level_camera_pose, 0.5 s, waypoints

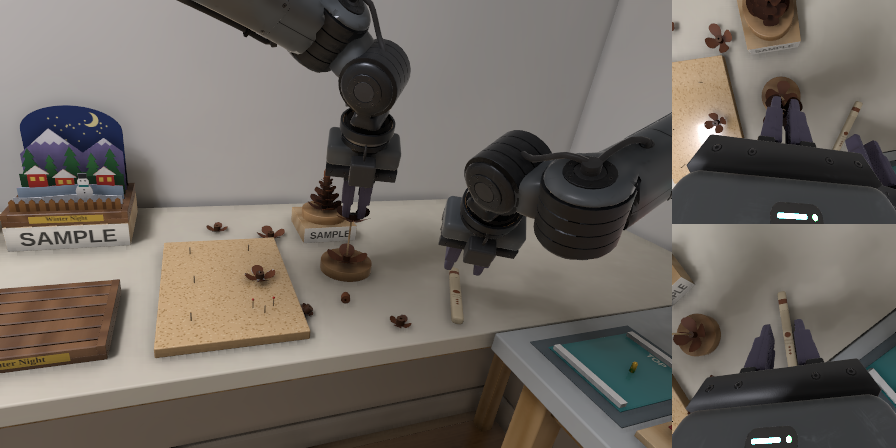R 216 286 548, 12 81 57, 98 1 -21, 30. L 51 238 603, 1 93 38, 100 0 -2, 11. Base. Camera 354, 4 41 91, 100 -10 0
R554571387512581557598501479030 L513560401501593538600500498011 B500500500

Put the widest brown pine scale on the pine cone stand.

L513560403501593538600500498010
